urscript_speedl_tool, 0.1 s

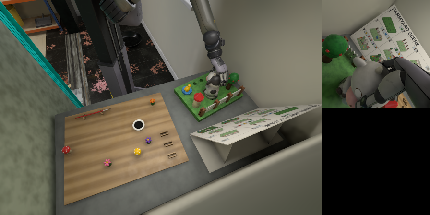R 289 554 527, 3 100 -4, 50 -5 -87, 81, tips 13 -10 103, 18 88 105, 4 82 105, -10 80 102. Base. Camera 702, 1 84 54, 100 -1 0

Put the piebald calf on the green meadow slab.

speedl(in_tool([0.000, 0.028, 0.031, 0.16, -0.01, 0.01]), a=5)
rq_move(42)
set_thumb([0.000, 0.000, 0.000])
set_index([0.000, 0.000, 0.000])
set_middle([0.000, 0.000, 0.000])
set_ring([0.000, 0.000, 0.000])
set_base([0.000, 0.000, 0.00])
